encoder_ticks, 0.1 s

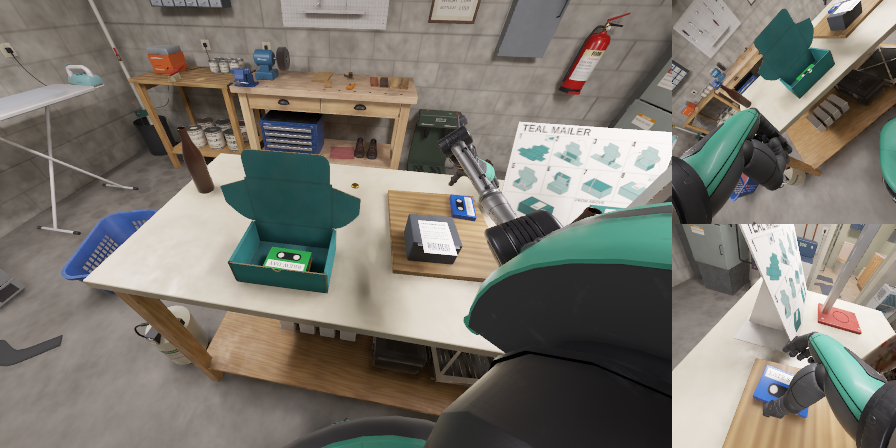R joints 36 46 1 54 -7 -89 114, 434 -736 1002, 29 -30 -91, -71 -71 0, 88, tips 15 -4 124, 21 98 126, 4 98 125, -12 99 122, -27 96 107. L joints -11 50 30 136 86 -87 -21, 330 268 1121, 6 -7 -100, -64 76 -9, 0, tips 21 -44 80, 17 -48 125, 6 -43 74, -10 -40 66, -23 -38 59. Torso joints 375. Base. Head -30 42. Camera 81 -41 1439, 63 -37 -68, -50 -87 1
2455,2577,2063,2661,1972,1040,3350,88,15,-4,124,21,98,126,4,98,125,-12,99,122,-27,96,107,1923,2612,2395,3597,3023,1054,1807,0,21,-44,80,17,-48,125,6,-43,74,-10,-40,66,-23,-38,59,375,0,0,2048,1706,2526

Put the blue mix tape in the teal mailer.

2442,2557,2060,2611,1960,1097,3380,88,15,-4,124,21,98,126,4,98,125,-12,99,122,-28,99,105,1923,2612,2395,3597,3023,1054,1807,0,22,-44,80,18,-48,124,6,-44,75,-10,-40,66,-23,-38,59,375,0,0,2048,1706,2526
